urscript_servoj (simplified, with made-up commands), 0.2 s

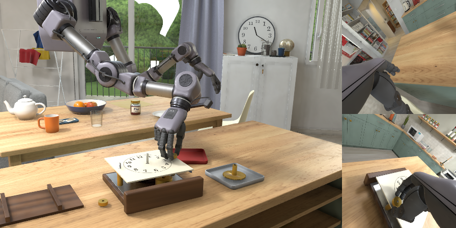R joints 47 6 39 -33 -93 100, 606 -437 944, 0 0 -100, -25 -97 0, 27, tips 15 26 124, 22 68 125, 5 68 125, -11 40 66, -27 38 59. L joints 20 2 109 2 -93 1, 550 280 1026, 0 0 -100, -100 0 0, 96, tips 15 12 123, 26 -105 124, 5 -106 125, -16 -106 122, -40 -102 103. Torso joints 537. Base. Camera 889 -1375 1301, -29 93 -23, 95 30 2
right: servoj([0.8284, 0.0974, 0.6829, -0.5705, -1.6280, 1.7487])
right: rq_move(183)
right: set_thumb([0.015, 0.026, 0.124])
right: set_index([0.022, 0.068, 0.125])
right: set_middle([0.005, 0.068, 0.125])
right: set_ring([-0.011, 0.040, 0.066])
right: set_little([-0.027, 0.038, 0.059])
left: servoj([0.3533, 0.0346, 1.9090, 0.0340, -1.6164, 0.0116])
left: rq_move(0)
left: set_thumb([0.015, 0.012, 0.123])
left: set_index([0.026, -0.105, 0.124])
left: set_middle([0.005, -0.106, 0.125])
left: set_ring([-0.016, -0.106, 0.122])
left: set_little([-0.040, -0.102, 0.103])
set_torso([0.537])
set_base([0.000, 0.000, 0.0000])

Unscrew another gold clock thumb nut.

right: servoj([0.8199, 0.0977, 0.6957, -0.5715, -1.6214, 1.7327])
right: rq_move(202)
right: set_thumb([0.015, 0.030, 0.124])
right: set_index([0.022, 0.065, 0.125])
right: set_middle([0.005, 0.064, 0.125])
set_base([0.000, 0.000, -0.0002])
